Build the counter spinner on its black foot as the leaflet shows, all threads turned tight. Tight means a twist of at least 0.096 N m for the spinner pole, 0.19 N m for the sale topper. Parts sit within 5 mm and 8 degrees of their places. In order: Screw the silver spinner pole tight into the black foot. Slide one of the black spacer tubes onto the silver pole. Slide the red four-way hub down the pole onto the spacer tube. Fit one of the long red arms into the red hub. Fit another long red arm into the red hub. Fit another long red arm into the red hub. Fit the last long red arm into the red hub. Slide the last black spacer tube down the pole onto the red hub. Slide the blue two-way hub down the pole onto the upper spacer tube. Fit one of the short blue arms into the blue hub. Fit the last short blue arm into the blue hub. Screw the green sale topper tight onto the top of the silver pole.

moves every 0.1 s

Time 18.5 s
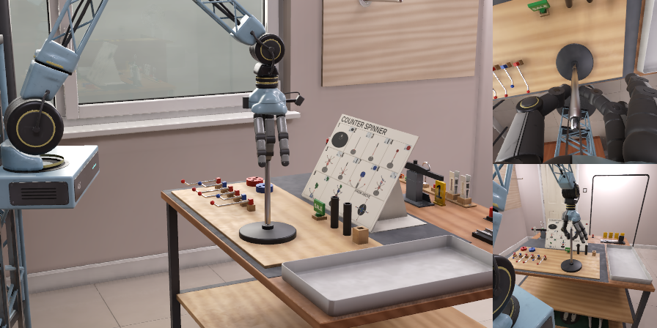C513 R513610756500600500508500400010t500482676i530598676m500515678r470598676e423473736

R502500500500544499500
R502500500500540499500t500509497m500486495
R502500500500525500500t500503499m500495498
R502501499500509500500t500499500m500501500
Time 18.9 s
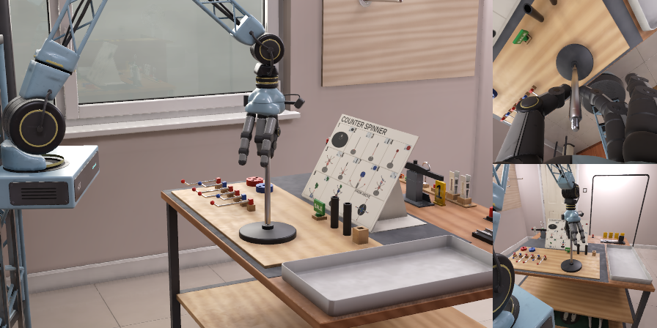C513 R514610757500600500461500408011t500482676i530598676m500516678r470598676e422473740

hold
R501500499500496500500t500499500
R501500499500481500500t500499500m500500499
R501500499500465500500t500497500m500502500
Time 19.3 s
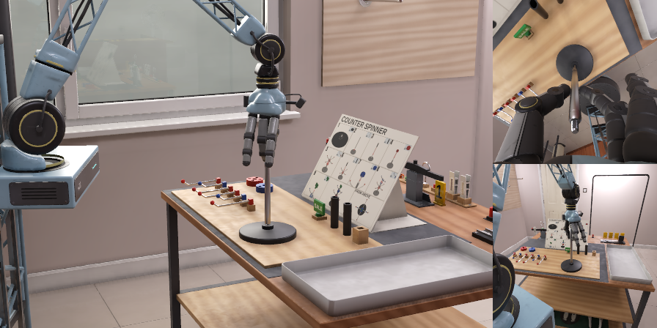C513 R514610756500600500479500402015t500480676i530598676m500518678r470598676e423473739

R501500498500457500500t500494500i500509495m500506500r500509495
R500500499500456500500t500494499i500515491m500505500r500515491
R500500500500456500500t500497500i500519487r500519487
R500500500500457500500t500499500i500517488r500517488
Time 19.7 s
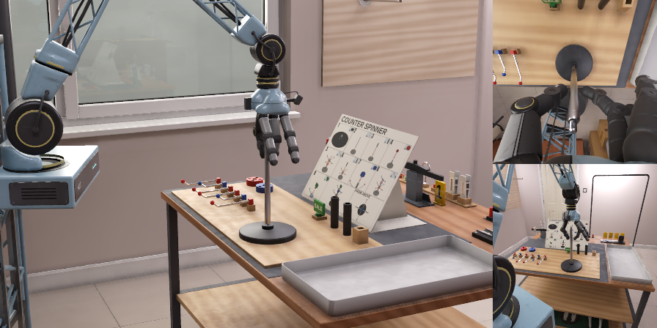C513 R514610756501600500544499410025t500475676i530614665m500523678r470614665e424473735

R500500500500457500500i500512491r500512491
R500500500500457501500t500501500i500507494r500507494
R500500500501457501500i500503497r500503497
R500500500501457500500i500502498r500502498
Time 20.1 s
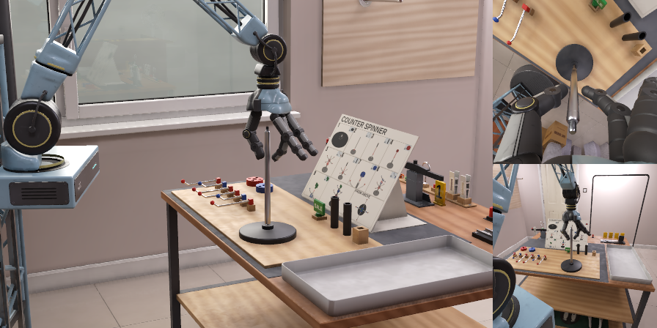C513 R514611756500600500590500456024t500475676i530621660m500523678r470621660e425473730

R500500500500456500500i500505496r500505496
R500500500500456500500
R500500500500457501500i500503497r500503497
R499499500500457501500
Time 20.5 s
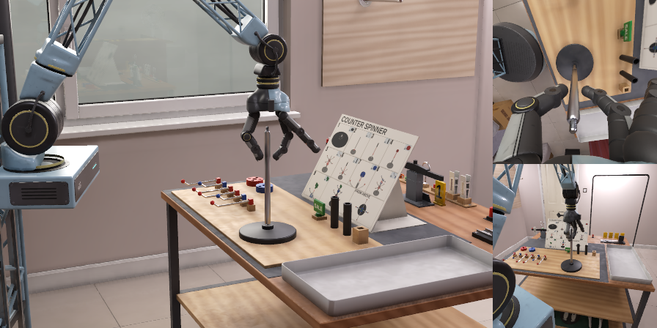C513 R514610756500600499598500520024t500475676i530625657m500523678r470625657e427473725

R500500500501457500500
R500500500501457500500
R500500499500457500500
R500500500500457500500e506503485
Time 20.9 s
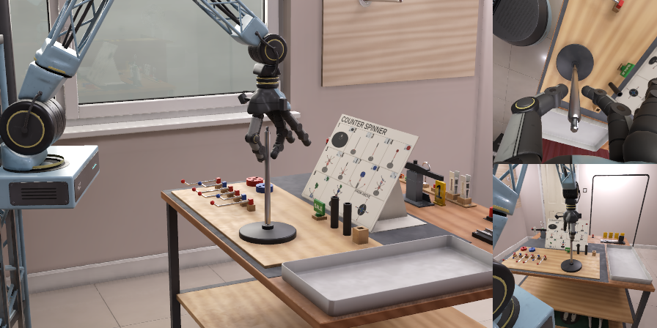C513 R514610756501600500565500576024t500475676i530625656m500523678r470625656e428473720

R500500501500457501500
R500500500500457501500
R500500500501457500500
R500500500501457500500
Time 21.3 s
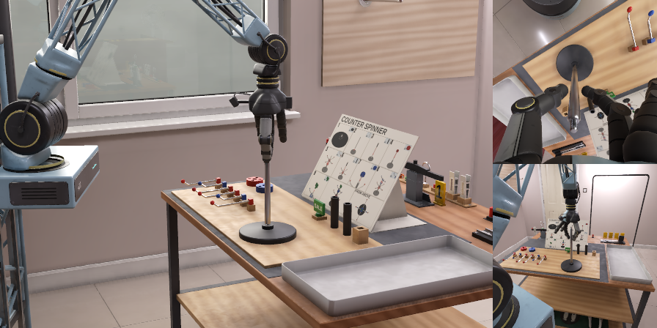C513 R514610756500600500505500600024t500475676i530625656m500523678r470625656e430475713

R500500499500457500500
R500500500500457500500
R499500500500457500500
R499500500500457500500
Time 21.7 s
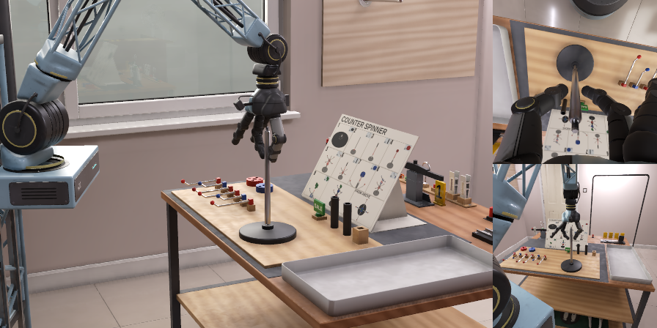C513 R514610756501600500443501582024t500475676i530625656m500523678r470625656e432476707

R500500500500457500500
R500500500500457500500
R500500499500457501500
R500500500500457501500
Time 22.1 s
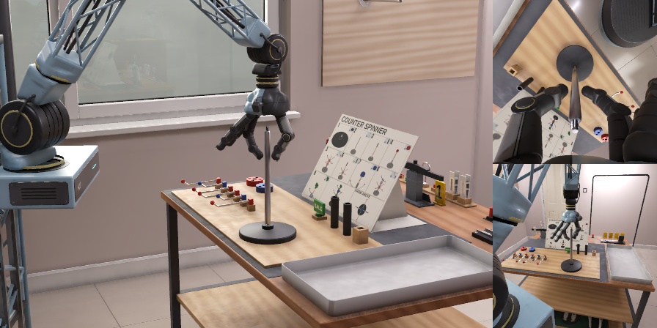C513 R514610756500600499405500530024t500475676i530625656m500523678r470625656e435479700

R500500500501457500500
R500500500501460500500
R499500500500475500500
R500500500500491500500
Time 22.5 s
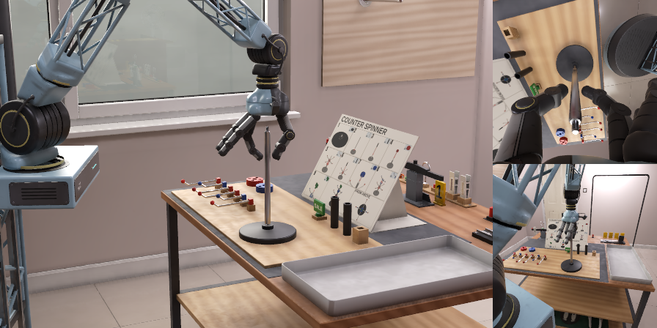C513 R514611756500600500401500483024t500475676i530625656m500523678r470625656e438482693

hold
hold
R500501500500501500500t500502500m500498500
R500500501500502500500t500505500m500495500
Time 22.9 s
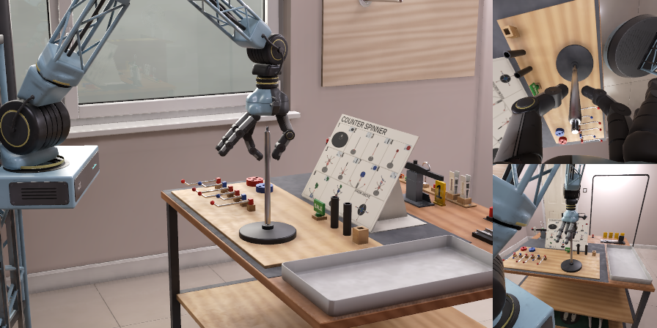C513 R514611756500600500401500484022t500476676i530625656m500522678r470625656e438482693

R500500500500501500500t500505500
Rt500505500m500495500
R500500500t500505500m500495500
R500500500500503500500t500505500m500499500
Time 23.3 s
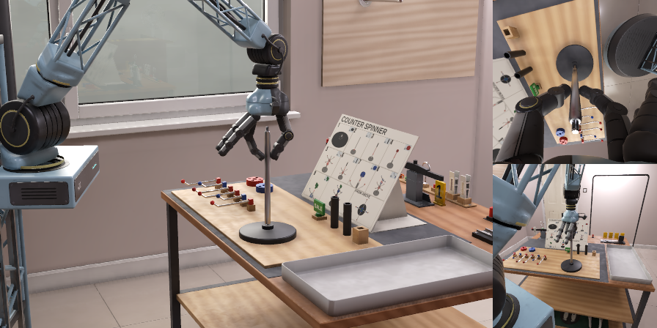C513 R514611756500600500401500485013t500481676i530625656m500517679r470625656e438482693

R500500500500518500500t500503499i500499501m500496498r500499501
R500500500500534500500t500506497i500494505m500489495r500494505
R499500501500542500500t500510495i500493506m500482492r500493506
R500500500500544500500i500493506r500493506
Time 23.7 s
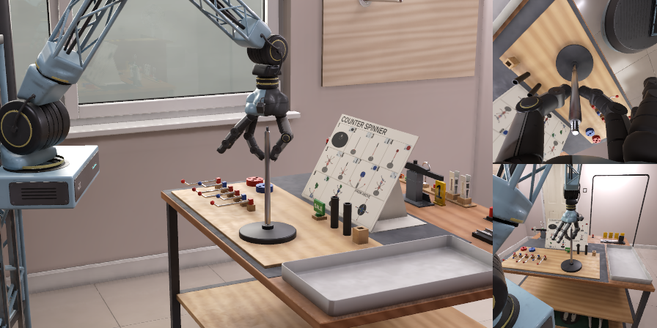C513 R514611756500600500406500535011t500482676i530620661m500516677r470620661e436479698

R500499500500543500500t500511496i500492506r500492506
R500499501499543500500i500492506r500492506
R500499500499543500500i500492506r500492506
R500499500500543500500i500492505r500492505
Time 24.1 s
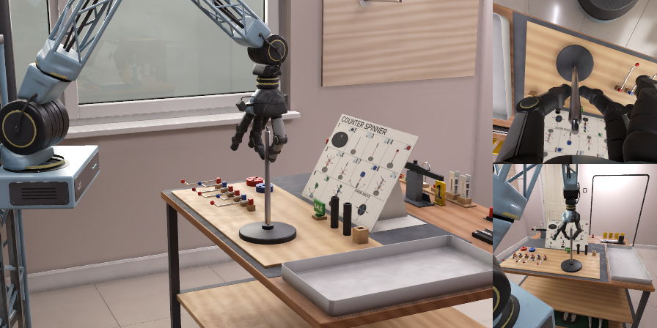C513 R514611756500600500447500585010t500482676i530611668m500516677r470611668e433477706

R500499501500543499500i500492505r500492505e495496512
R500499501500543500500i500492505r500492505
R500499500500544500500i500492504r500492504
R501499500500544500500
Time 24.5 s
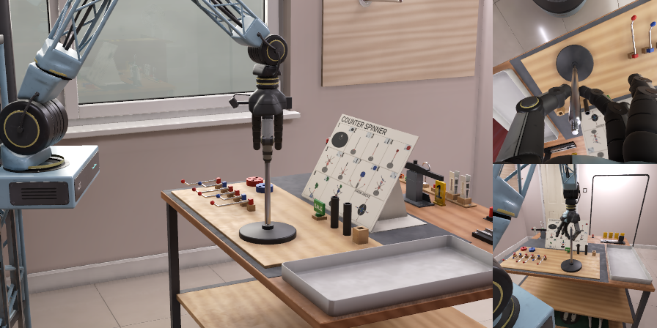C513 R514611756500600500511500599010t500482676i530600674m500516677r470600674e431475712

R501499501499543500500
R501499500499543500500i500496502m500484494r500496502
R501499500500543499500
R501499500500543499500
